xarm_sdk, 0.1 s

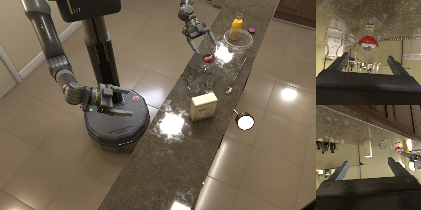R 644 35 1173, 12 87 -47, -99 13 0, 104. L 394 497 1110, 85 22 -47, -25 97 -1, 104. Camera 1311 -35 2038, -57 17 -80, 31 95 -2
right.set_servo_cartesian([643.8, 35.3, 1172.8, 180.0, 61.8, -97.7])
right.set_gripper_position(804)
left.set_servo_cartesian([393.7, 497.1, 1110.5, -179.2, 61.9, -164.5])
left.set_gripper_position(804)

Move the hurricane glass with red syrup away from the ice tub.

right.set_servo_cartesian([644.3, 35.1, 1172.6, 179.9, 61.8, -97.8])
left.set_servo_cartesian([417.3, 501.9, 1098.2, -179.3, 61.8, -164.7])
